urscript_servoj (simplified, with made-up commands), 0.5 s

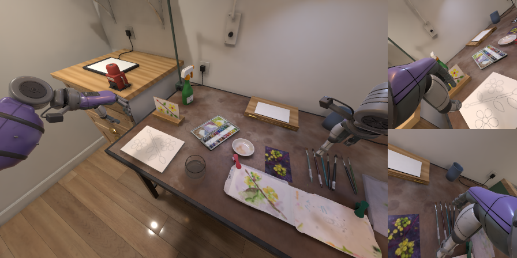R joints 106 111 -86 133 52 -86 100, 302 -508 178, -3 2 -100, 27 -96 -3, 96, tips 15 -12 123, 23 106 124, 6 106 125, -10 40 66. L joints 83 38 -39 80 89 -66 -39, 619 131 189, 13 -25 -96, -45 85 -28, 32, tips 15 -23 124, 21 -70 126, 4 -70 125, -13 -71 122. Torso joints 392. Base. Camera 176 -22 522, 66 -19 -72, -28 -96 0
right: servoj([1.8479, 1.9428, -1.5036, 2.3165, 0.9154, -1.5091, 1.7383])
right: rq_move(0)
right: set_thumb([0.015, -0.012, 0.123])
right: set_index([0.023, 0.106, 0.124])
right: set_middle([0.006, 0.106, 0.125])
right: set_ring([-0.010, 0.040, 0.066])
left: servoj([1.4559, 0.6551, -0.6842, 1.4001, 1.5527, -1.1455, -0.6877])
left: rq_move(171)
left: set_thumb([0.015, -0.023, 0.124])
left: set_index([0.021, -0.070, 0.126])
left: set_middle([0.004, -0.070, 0.125])
left: set_ring([-0.013, -0.071, 0.122])
set_torso([0.392])
set_base([0.000, 0.000, 0.0000])

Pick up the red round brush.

right: servoj([1.7715, 2.0667, -1.6410, 2.1309, 0.9811, -1.0130, 1.2141])
right: set_middle([0.005, 0.106, 0.125])
left: set_thumb([0.015, -0.024, 0.124])
set_base([0.000, 0.000, 0.0006])
